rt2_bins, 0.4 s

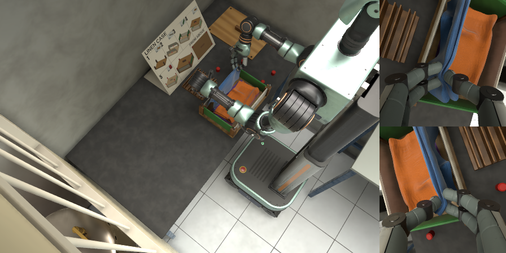R 442 -89 964, -12 42 -90, 93 -27 -25, 2, tips 0 -10 144, 12 8 145, -12 10 144. L 442 94 965, -13 -40 -91, -93 -26 25, 1, tips 0 9 143, 12 -8 145, -12 -9 144. Base. Camera 49 734 2368, 25 -28 -93, -78 -62 -2

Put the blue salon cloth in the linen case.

0 130 127 119 125 124 133 255 128 128 128 128 128 128 128 128 128 133 126 118 127 123 121 255 128 128 128 128 128 128 128 128 128 128 128 128
